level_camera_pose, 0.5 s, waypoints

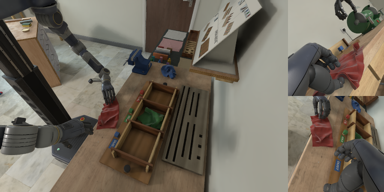R -268 552 270, 0 100 0, 51 0 86, 69, tips 15 5 124, 21 89 125, 4 89 125, -13 90 122, -27 88 109. L -226 705 588, 22 68 -70, -20 74 64, 25, tips 15 -28 124, 21 -67 125, 4 -69 125, -12 -65 122, -28 -67 109. Base. Camera 720, 1 74 68, 100 -1 0
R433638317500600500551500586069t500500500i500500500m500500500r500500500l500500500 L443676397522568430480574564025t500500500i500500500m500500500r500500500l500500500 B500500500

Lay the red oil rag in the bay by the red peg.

R433638318500600500551500586069m500499500r500499500l499504499 L443677397521570432479571567011t500495500i500508500m500510500r500505500l500505500
